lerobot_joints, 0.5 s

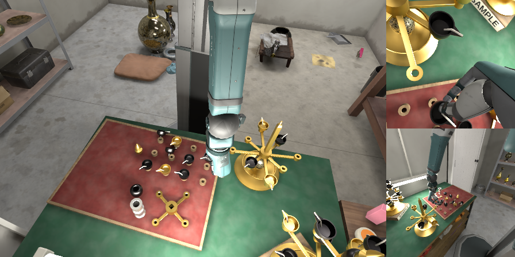R joints -26 92 69 19 -18, 467 205 87, -42 -42 -80, 57 56 -60, 0, tips 15 38 124, 16 55 126, 6 43 70. Torso joints 970. Base. Camera 844 251 700, -61 -19 -77, -33 94 3
{"j1.pos": -26.3, "j2.pos": 92.0, "j3.pos": 68.6, "j4.pos": 19.1, "j5.pos": -18.3, "grip.pos": 0, "thumb_x.pos": 15.2, "thumb_y.pos": 38.2, "thumb_z.pos": 124.4, "index_x.pos": 16.2, "index_y.pos": 54.6, "index_z.pos": 125.6, "middle_x.pos": 6.0, "middle_y.pos": 43.3, "middle_z.pos": 69.8, "t1.pos": 970.0, "forward.pos": 0.0, "left.pos": 0.0, "turn_left.pos": 0.0}

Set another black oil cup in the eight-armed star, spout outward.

{"j1.pos": -26.6, "j2.pos": 89.3, "j3.pos": 71.6, "j4.pos": 18.9, "j5.pos": -15.5, "grip.pos": 0, "thumb_x.pos": 16.0, "thumb_y.pos": 40.4, "thumb_z.pos": 123.7, "index_x.pos": 17.2, "index_y.pos": 50.6, "index_z.pos": 124.2, "middle_x.pos": 6.0, "middle_y.pos": 43.3, "middle_z.pos": 69.5, "t1.pos": 970.1, "forward.pos": 0.0, "left.pos": 0.0, "turn_left.pos": 0.0}
